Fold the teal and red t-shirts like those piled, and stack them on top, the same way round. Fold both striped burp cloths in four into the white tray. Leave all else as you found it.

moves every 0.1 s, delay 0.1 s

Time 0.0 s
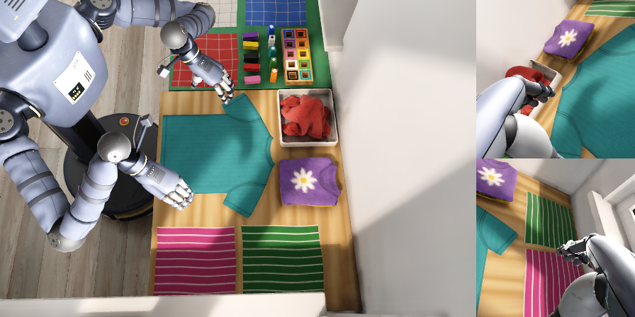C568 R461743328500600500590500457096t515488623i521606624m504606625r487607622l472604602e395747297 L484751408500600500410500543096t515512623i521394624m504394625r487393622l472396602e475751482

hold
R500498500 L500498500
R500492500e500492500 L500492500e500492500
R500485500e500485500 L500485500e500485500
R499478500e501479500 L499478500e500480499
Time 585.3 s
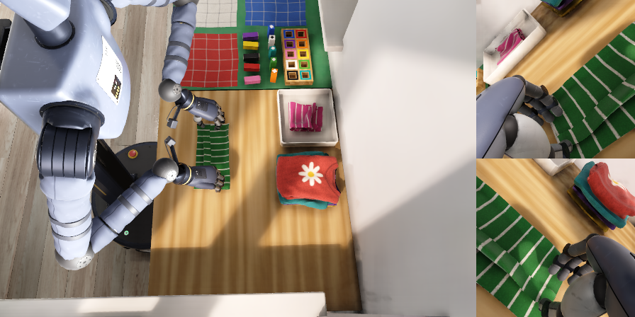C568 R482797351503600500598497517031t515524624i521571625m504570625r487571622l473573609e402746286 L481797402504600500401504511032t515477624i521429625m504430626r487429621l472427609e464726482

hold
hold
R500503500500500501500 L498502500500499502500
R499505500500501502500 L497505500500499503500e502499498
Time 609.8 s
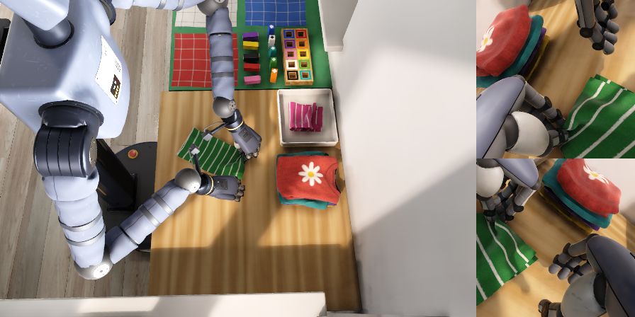C568 R498794344501600509600498508034t515522625i521572625m504572625r487573622l472575609e416744280 L513800375500600496424502565000t515462625i520447626m502451626r487454622l472451609e487709461

L500503501500500500500
Lt504463482m503510495
hold
R502500501 L500503501499500501500i498521491m503510495
R505500505 L501501502495500504500
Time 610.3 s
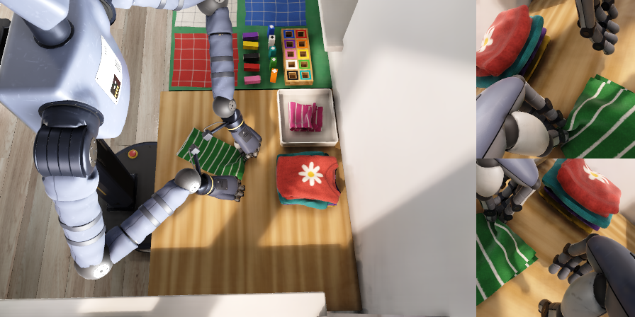C568 R498794344501600509600498508034t515522625i521572625m504572625r487573622l472575609e416744280 L513800375500600496424502565000t515463625i521448626m502451626r487454622l472451609e487709461

R507500509 L501499502492500507500t504462482
R508500511499500500500 L502499502492500507500
R509500512 L502499502492500507500
R508501513 L501499502492500507500
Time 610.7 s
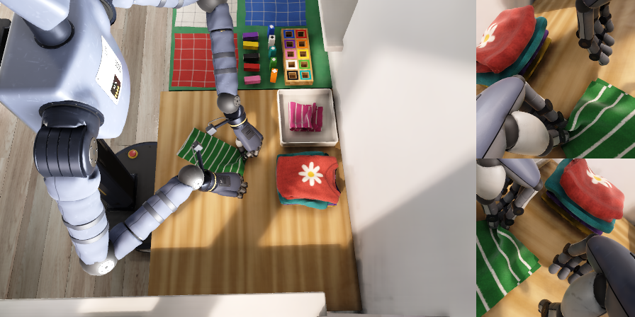C568 R500794347501600508600498508034t515522625i521572625m504572625r487573622l472575609e418746283 L513799375492599487424502565000t515463626i522449626m502452626r487454622l472451609e486708464

R508501515499501499500 L501499501492501506500
R508502516498501499500 L501499501493501506500m503510494
R508502515 L501499502494500506500
R506502513
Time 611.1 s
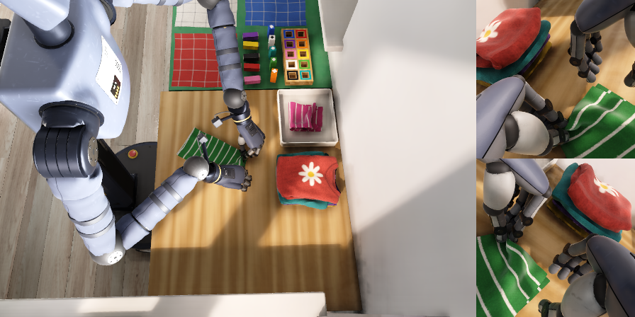C568 R504795353502600506600498507034t515522625i521572625m504572625r487573622l472575609e422750290 L513799375483595476424503565000t515463626i522449626m502452626r487454622l472451609e486707466

R504504509499500500500
R502505505 L500500500500500500500
R501506502
R501507501 L500500500
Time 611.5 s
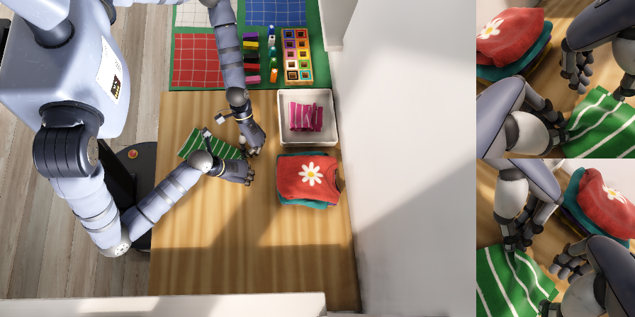C568 R506796357502600505600498507034t515522625i521572625m504572625r487573622l472575609e424752295 L513798375480594473424503565000t515463626i522449626m502452626r487454622l472451609e487706466

R500507501
R500506501
R500504500
R500503500
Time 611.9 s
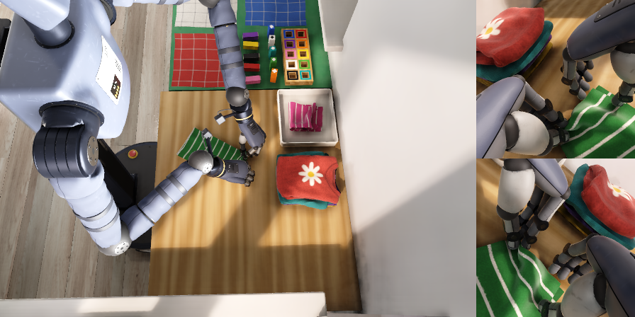C568 R506799358502600505600498507034t515522625i521572625m504572625r487573622l472575609e423752296 L513798375480594473424503565000t515463626i522449626m502452626r487454622l472451609e487706466

R500503500
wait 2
Rt501500499
hold
R499503500500500501500
